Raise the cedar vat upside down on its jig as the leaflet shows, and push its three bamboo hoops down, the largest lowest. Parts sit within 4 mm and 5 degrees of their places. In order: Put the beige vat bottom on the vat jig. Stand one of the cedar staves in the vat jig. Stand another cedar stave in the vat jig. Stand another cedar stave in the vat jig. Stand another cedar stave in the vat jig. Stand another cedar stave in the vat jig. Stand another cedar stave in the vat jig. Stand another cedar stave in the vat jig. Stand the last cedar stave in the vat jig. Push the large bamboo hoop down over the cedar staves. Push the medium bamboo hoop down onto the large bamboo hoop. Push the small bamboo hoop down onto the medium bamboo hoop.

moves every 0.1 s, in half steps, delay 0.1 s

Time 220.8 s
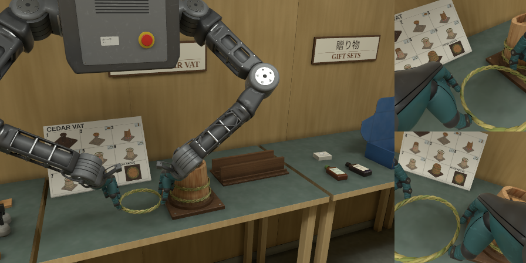C520 R470644497471595493475500597033t515514624i515579625m507544574r490540566e555547511 L431643489529595508525500403033t514486624i515420625m506456574r490460566e347551444

R535404542500488503500 L549404531500488497500t506498500
R542412548501486502500t504501500 L556412537500486497500
R551422557501488502500 L565422546502486499500i501502501
R559434563500488503500 L573434552500488500500
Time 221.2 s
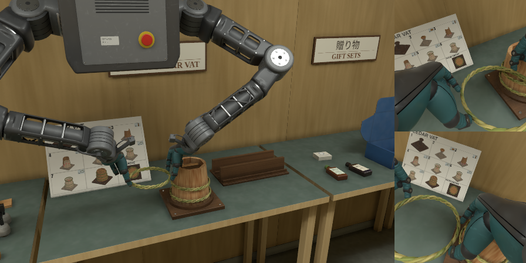C520 R480625508471595490466500594033t515514624i515579625m507544574r490540566e568534525 L443624497529595511534500406033t515486624i515420625m506456574r490460566e354549439

R564448570498488501500t503502501 L579448560500488500500
R569464573500486500500 L582464563502488499500t505497501i501502500
R570482575501488502500 L586480565502488499500e605534515
R573498578501488502500 L588498568502488499500i501502500
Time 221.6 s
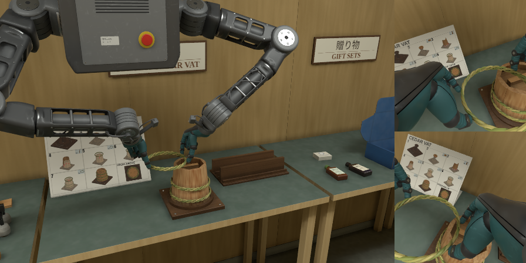C520 R493619521472595488459500591032t515514625i515580625m507544574r490540566e574519547 L457619507528595512540500408033t515487625i515421626m506456574r490460566e373554439

R569514573498488501500t503501500i501497501 L586514565502488499500
R562528568498488501500 L579528560502488499500t506496500
R549534553500490500500 L564532547499490498500
R532530536500492500500i502497500 L545528536499492498500i500502500
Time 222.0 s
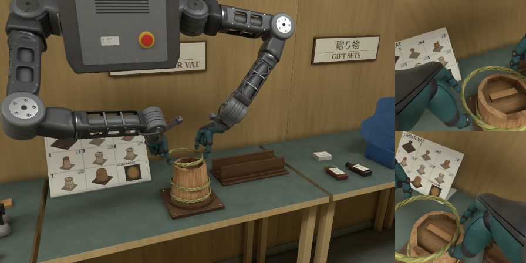C520 R506624535473595486453500588032t515514625i515580626m507544574r490540566e573510560 L471623518526595515547501412033t515486625i515420626m506456574r490460566e392559445

R515520516t504501499 L527520519
R504510505i502497499 L513510510502498499500t506496499
hold
hold
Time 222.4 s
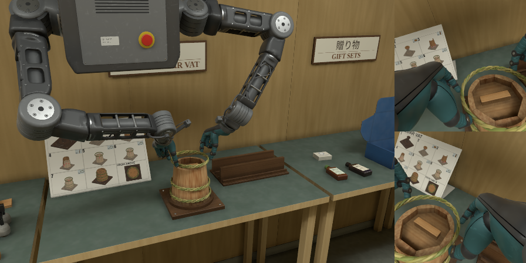C520 R509626538474595485451500587032t515514624i515580625m507544574r490540566e573510561 L474626520526595515549500413033t515486624i515421626m506456574r490460566e396560448

hold
R495504496 L504506505500500497500
R495510496502500499500 L504514505502500496500
R493518498 L504524505
R495524496500498497500t503502501 L504528505502498496500
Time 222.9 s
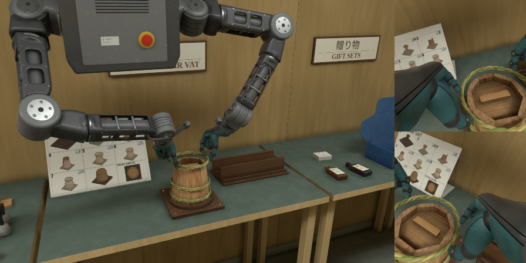C520 R509629538475596486451499587032t515514624i515579625m507544574r490540566e573512559 L474629520527595516549500413033t515486624i515420626m506456574r490460566e395561449

R495528496 L504530505t506496500
R495528496 L504528505
R494524495i501496500 L502524503i501503499
R495518496 L504520505
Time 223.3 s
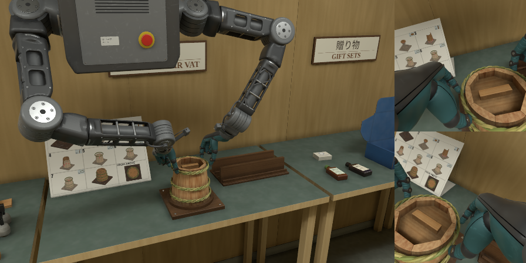C520 R509634538476596486451500587032t515514625i515580625m507544574r490540566e573515556 L474634521528595516549500413033t515486624i515421625m506456574r490460566e395563451

R494516495 L505518504
R495516496 L505516504t507495500
R494516495i502496501 L504514505e500510513
R494514495 L504514505i502502501
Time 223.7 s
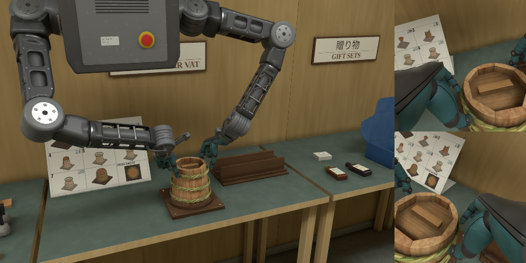C520 R509638538476596486451500587032t515514625i515580626m507544574r490540566e573518554 L474638521528595516549500413033t515486624i515421625m506456574r490460566e395564452

R494512495 L504512505
R495508494i502496500 L505508504
Li501503500
R495500494498500501500t504502499 L504500505t506496501
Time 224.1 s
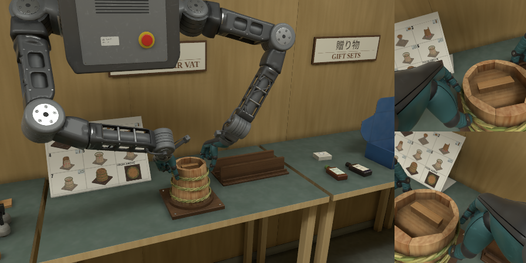C520 R509639538475596486451500587032t515514624i515579626m507544574r490540566e573519553 L474640521528595516549500413033t515486625i515420625m506456574r490460566e395565453

Ri502496499
hold
R494500495 Li500503500
R498500497 L501500502
R503500500 L494500499t506496499
R510500503 L489502496i501503500
R518500507t503502501 L481502492
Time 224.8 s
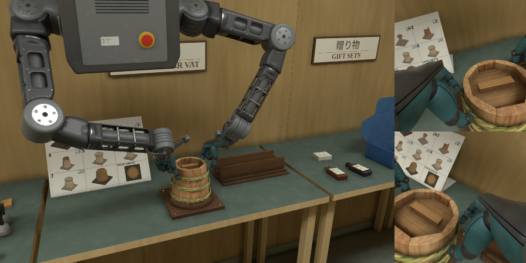C520 R509639539475596486451500587031t517514624i516578625m507544574r490540566e573519553 L474640520529594516549500413030t517485625i515422626m506456574r490460566e394565453

R523496510t501501501i500498500 L477498490t502498500i500499500
R523486513t498499500i499502500 L476490488500500500500t498501500i499498500
R519478511t497488500i499514501 L480482487t495513500i499488500
R513476507t497486500i499516501 L485476491t495516500i499486500
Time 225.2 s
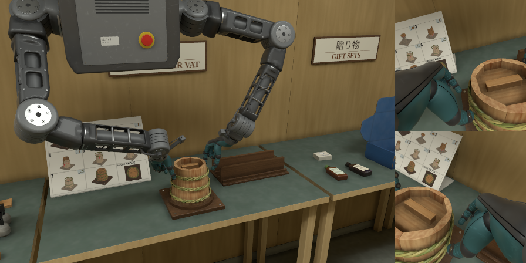C520 R514638541475596486451500587030t517515624i516577625m507544574r490540566e573515556 L470639518529594516549500413029t519483624i515421626m506456574r490460566e390563450

R512468506i499511500 L490468493i500489500
R515454509 L487454493
R520442510 L481442489
R520438510 L479438489
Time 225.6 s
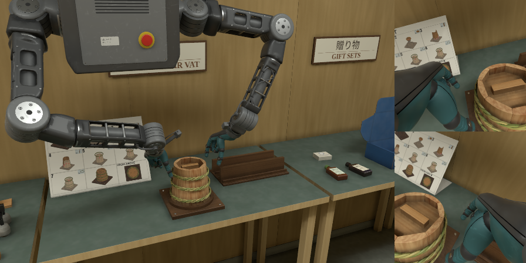C520 R517628543475596486451500587051t515502625i515591626m507544574r490540566e573507564 L466629516529594516549500413051t515498624i515408626m506456574r490460566e386560445

R517446509 L483446491
R512460509 L488462494
R507476502 L494478495
hold
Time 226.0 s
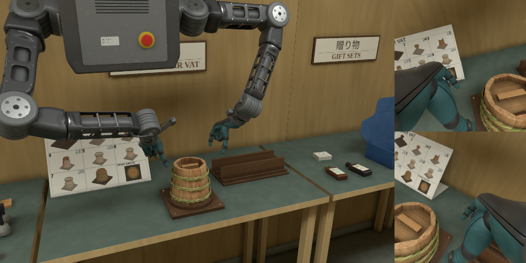C520 R519620544475596486451500587051t515502625i515591626m507544574r490540566e570500571 L463621515529594516549500413051t515498624i515408626m506456574r490460566e383557441

hold
L500500500
hold
hold
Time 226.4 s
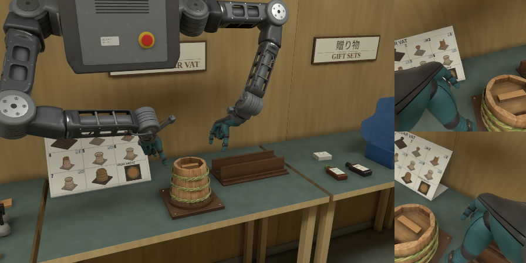C520 R520619544475596486451500587051t515502625i515591626m507544574r490540566e570500571 L463621515529594516549500413051t515498624i515408626m506456574r490460566e383557441

hold
hold
hold
hold
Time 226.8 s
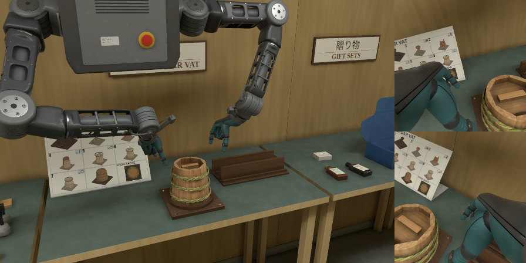C520 R520620544475596486451500587051t515502625i515591626m507544574r490540566e570500571 L463621515529594516549500413051t515498624i515408626m506456574r490460566e383557441

hold
